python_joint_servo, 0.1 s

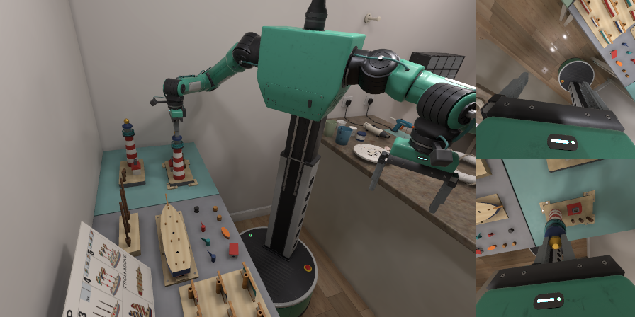R joints -37 52 27 132 57 -99 55, 296 -466 274, 0 0 -100, -58 -81 0, 23. L joints 45 78 -37 122 87 -102 40, 443 421 450, 0 0 -100, 0 -100 0, 110. Torso joints 902. Base. Camera 1039 357 782, -73 -47 -50, -57 82 7
right.servo_j([-0.638, 0.899, 0.468, 2.310, 0.994, -1.722, 0.953])
right.gripper.move(0.023)
left.servo_j([0.786, 1.355, -0.647, 2.130, 1.522, -1.778, 0.698])
left.gripper.move(0.110)
torso.move(0.902)
base.move(0.000, 0.000, 0.000)

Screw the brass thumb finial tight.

right.servo_j([-0.627, 0.878, 0.477, 2.308, 0.993, -1.738, 1.457])
right.gripper.move(0.000)
left.servo_j([0.786, 1.355, -0.647, 2.131, 1.523, -1.779, 0.699])
